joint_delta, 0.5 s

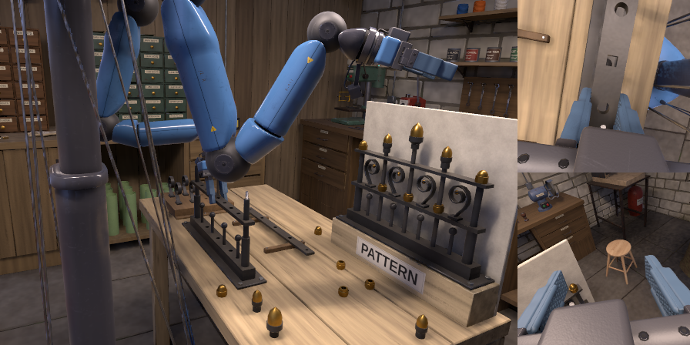R joints 34 9 141 0 -77 0, 491 -495 578, 79 -54 -29, -57 -82 0, 94. L joints -18 -25 120 19 -89 -71, 274 76 171, 0 -34 -94, -100 -1 0, 30. Torso joints 831. Base. Camera -166 -1034 573, 45 86 -25, 89 -45 3

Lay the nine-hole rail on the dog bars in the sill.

R501499501501501499500 L501504428502565477470 B500500500
